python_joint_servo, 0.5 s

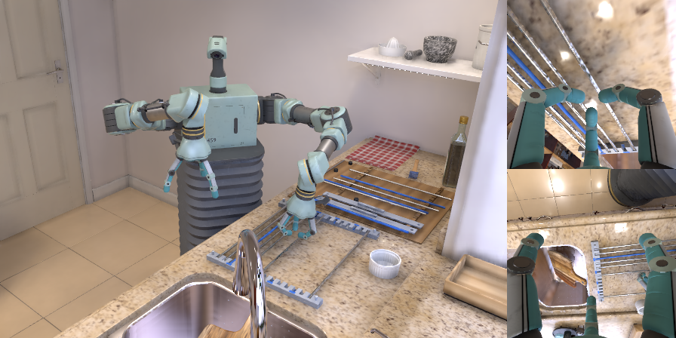R joints 109 29 -85 78 -127 136 88, 549 -178 491, 0 1 -100, -5 100 1, 142, tips 0 -82 147, 71 41 147, -71 41 147. L joints 102 22 -115 71 -90 91 56, 571 132 292, -14 -10 -99, 75 64 -17, 23, tips 0 20 133, 17 -9 132, -17 -10 132. Torso joints 369. Base. Camera 1805 -366 1128, -87 25 -42, 27 96 2
right.servo_j([1.897, 0.507, -1.480, 1.367, -2.220, 2.366, 1.542])
right.gripper.move(0.142)
right.move_thumb(0.000, -0.082, 0.147)
right.move_index(0.071, 0.041, 0.147)
right.move_middle(-0.071, 0.041, 0.147)
left.servo_j([1.774, 0.378, -2.000, 1.239, -1.570, 1.595, 0.969])
left.gripper.move(0.023)
left.move_thumb(0.000, 0.020, 0.133)
left.move_index(0.017, -0.009, 0.132)
left.move_middle(-0.017, -0.010, 0.132)
torso.move(0.369)
base.move(0.000, 0.000, 0.000)

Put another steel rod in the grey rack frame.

right.servo_j([1.896, 0.507, -1.480, 1.366, -2.221, 2.365, 1.542])
left.servo_j([1.931, 0.735, -2.077, 1.609, -1.623, 1.565, 1.315])
left.move_thumb(0.000, 0.019, 0.133)
left.move_index(0.016, -0.010, 0.133)
left.move_middle(-0.018, -0.010, 0.133)
